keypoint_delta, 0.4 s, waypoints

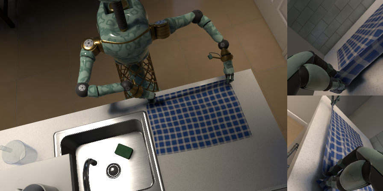R -98 1238 528, 8 100 -4, 97 -9 -21, 0, tips 11 34 104, 18 42 106, 2 40 105. L 328 1238 623, 10 91 -40, -22 41 88, 0, tips 13 -34 106, 19 -43 106, 3 -37 105. Camera 2182, -10 91 41, 99 11 0

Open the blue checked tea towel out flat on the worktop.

R504515521475500508485503508t505528486i498482491m503492495 L497514522497503507496505507t503467484i496522489m501509494
